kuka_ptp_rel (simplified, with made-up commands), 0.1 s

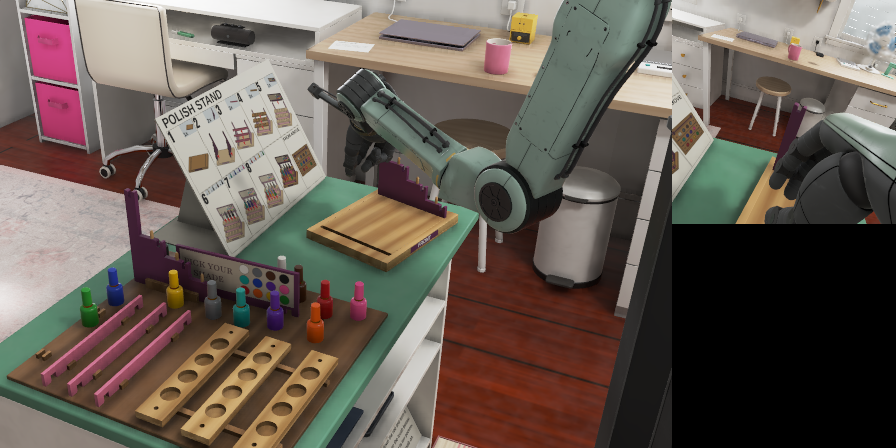R joints 54 11 93 -35 -77 82, 338 -531 148, 23 -26 -94, -65 -76 5, 18, tips 19 38 148, 31 74 150, 8 75 150, -13 48 80. Torso joints 706. Base. Camera 480 900 803, -6 -87 -48, -100 6 2

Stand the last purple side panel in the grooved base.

PTP_REL {A1 -2.76, A2 0.46, A3 -0.69, A4 -0.82, A5 -1.07, A6 1.98}
GRIP(18.0)
